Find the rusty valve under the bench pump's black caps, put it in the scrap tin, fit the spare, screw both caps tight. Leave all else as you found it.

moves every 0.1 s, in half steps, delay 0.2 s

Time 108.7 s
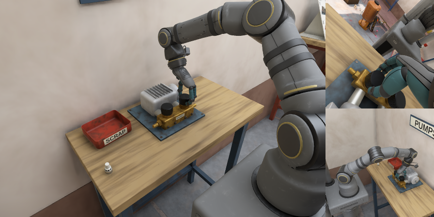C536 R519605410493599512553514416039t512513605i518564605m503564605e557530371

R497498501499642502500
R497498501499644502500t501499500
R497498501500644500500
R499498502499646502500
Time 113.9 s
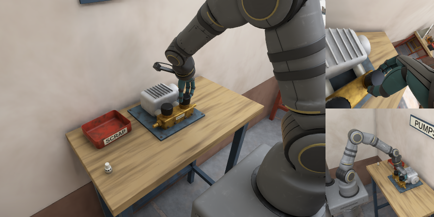C536 R519604410494599488544514588036t514515605i518563605m503563605e542509335

R502500501499400502500
R502500501499404502500
R503498502499406502500i500491498m500494498
R502498501499402502500
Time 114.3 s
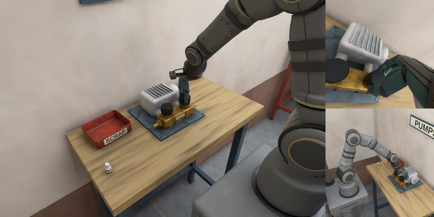C536 R518604410504599487476514596036t514516605i518564606m503564605e553506336

R502498501499390502500
R500498500499374502500
R500498500498362503500
R502498501498358503500
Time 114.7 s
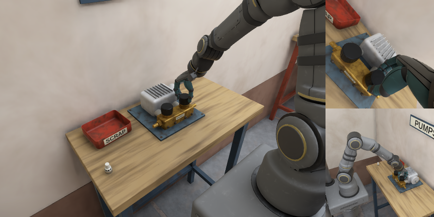C536 R519604410512599491427515566036t514516605i518564605m503564605e562507343

R503498499498356503500
R503498499497356501500
R503498499497356501500
R503498499498356499500
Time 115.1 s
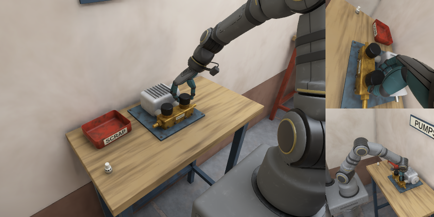C536 R519604410514599503402514490035t514516605i518564605m503563605e568513355

R504498500500358500500
R504498500500358500500
R504498500500358500500
R502498501501358498500t498509498i500493499m501496499
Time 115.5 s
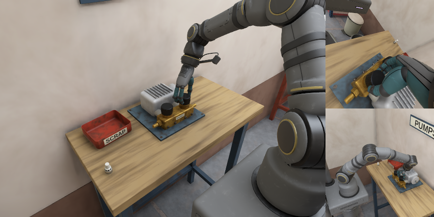C536 R519604410508599512444514419035t514516605i518564605m503563605e566523367

R502498501501356498500t498507498i500494499
R502498501501364498500m501496500
R502494501498404499500t500509498
R500490500500450500500t501511498i499493499
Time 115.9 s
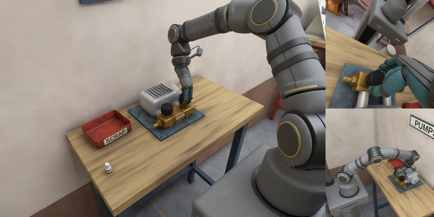C536 R519604410496599514524515404036t512515604i518563605m504564605e559529371

R502492501500486500500t502513498m500495499
Rt502508499i499495500m500496499
R500498500
R500498500i500495499
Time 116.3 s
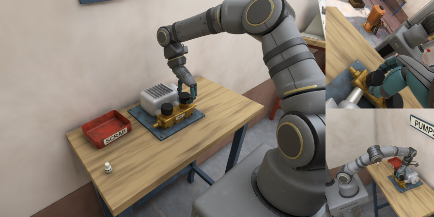C536 R519603410491599511562514423036t511515604i518563605m504564606e556528370

hold
hold
hold
R500484500
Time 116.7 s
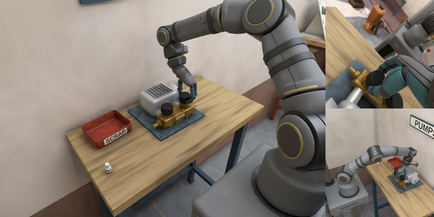C536 R519603410491599511562514423036t513515604i518563605m504564606e556528370

R500468500
R500450500
R500444500
R502450501t501510498i499493499
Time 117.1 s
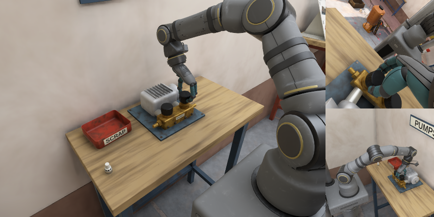C536 R519601410491599511562514422036t513515604i518563605m504564606e556528370

R502460501t502512498m500495498
R500476500i499492499
R500488500
hold
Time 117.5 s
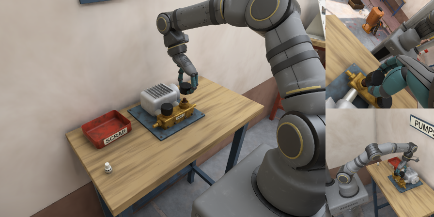C536 R519592410491599511562515423036t513515604i518563605m504563606e557525368

Rt500512498
hold
R503500499500502500500
R509500489500516500500
